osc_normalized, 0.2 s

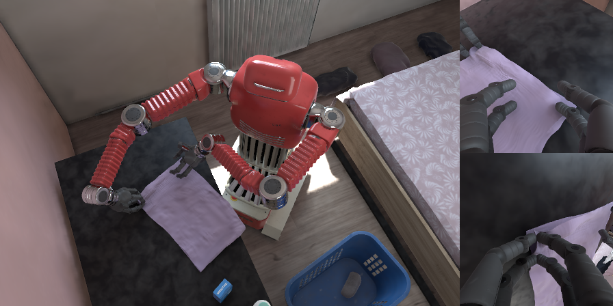R 592 -338 761, -40 34 -85, -82 28 50, 0, tips 18 -7 147, 18 7 148, -18 5 147, -18 -5 147. L 383 -272 774, 36 -57 -74, -93 -32 -20, 60, tips 18 38 147, 18 -38 147, -18 -38 147, -18 38 146. Camera 992 244 2355, -43 -19 -88, -43 90 2

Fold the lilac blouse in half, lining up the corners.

[0.000, 0.000, 0.000, 0.000, 0.000, 0.000, 1.00, 0.000, 0.000, 0.000, 0.000, 0.000, 0.000, 0.000, 0.000, 0.000, 0.000, 0.000, 0.000, -0.025, 0.004, 0.000, 0.000, 0.000, 0.000, 0.06, 0.000, 0.000, 0.000, 0.000, 0.000, 0.000, 0.000, 0.000, 0.000, 0.000, 0.000, 0.000]
